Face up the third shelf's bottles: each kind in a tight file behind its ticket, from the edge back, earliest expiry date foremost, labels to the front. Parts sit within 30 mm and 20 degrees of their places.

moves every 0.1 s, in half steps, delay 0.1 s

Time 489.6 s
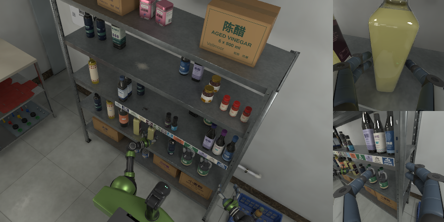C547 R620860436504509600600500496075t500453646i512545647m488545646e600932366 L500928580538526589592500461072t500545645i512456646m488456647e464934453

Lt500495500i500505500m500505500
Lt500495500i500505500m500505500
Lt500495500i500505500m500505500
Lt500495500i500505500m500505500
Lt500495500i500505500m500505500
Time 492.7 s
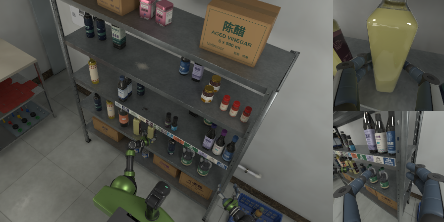C547 R619859436501509600600500499078t500452646i512547647m488547646e601932367 L500924578538526589592500461051t500533644i512465646m488465646e464934453

R439450488504460499500 L467494421
R433446487504454499500 L461494408
R429444487504452502500 L462490396502504499500
R429442487504452502500 L468482387503508501500
R429442487504452502500 L487464386503518501500
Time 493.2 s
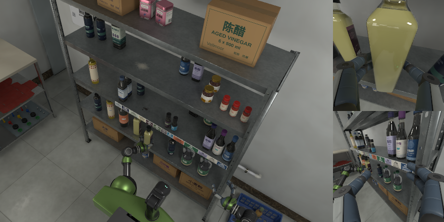C547 R606849434474506596596500526079t500452646i512548647m488548646e609926372 L493923562538526589592500460051t500533644i512465646m488465646e463940440

R429442487506452501500 L509448391500528500500
R429444487504452502500 L530432396500536500500
R427442488504454502500 L543426402500542500500
R427442488504454502500 L548420403502544499500
R427442488504454502500 L551418404502546499500
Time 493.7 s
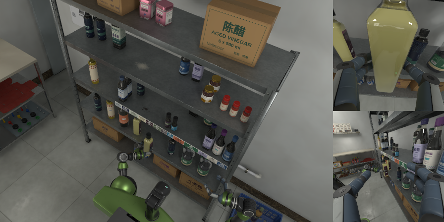C547 R590837431442503581581500558079t500452646i512548647m488548646e615917383 L496913539555526580582500443051t500533644i512465646m488465646e462942431

R430446489504454502500 L551416404502548499500
R434448491504458502500 L551418404500548500500
R447458492502466503500 L551416404500548500500
R461470492501476502500 L553418402500546500500
R479484494501486502500 L553416402502546499500
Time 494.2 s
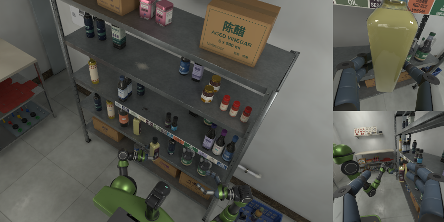C547 R575826429419501559559500581079t500452646i512548647m488548646e615908397 L507897519578526557559500420051t500533644i512465646m488465646e462940438

L554418404502546499500
L554418404500548500500
R499498496 L552418405500548500500
L552418405499548498500
L552418405499546498500
